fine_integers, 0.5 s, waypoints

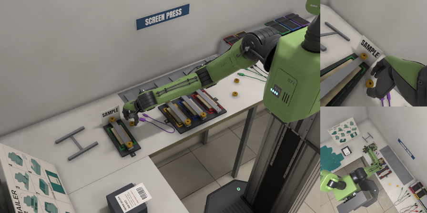R 424 -505 37, 0 -2 -100, 17 -98 1, 37, tips 15 21 124, 24 73 125, 7 73 125, -10 40 65. Base. Camera 836 437 1128, -37 -61 -70, -85 52 -1
42378,-50545,3716,31149,2703,-71,3743,1533,2067,12402,2353,7300,12511,671,7319,12540,-986,3978,6546,0,0,0

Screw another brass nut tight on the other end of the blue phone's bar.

42210,-50889,2981,31170,2735,-61,3748,1548,2059,12400,2350,7306,12509,669,7325,12536,-988,4018,6487,-24,0,-3
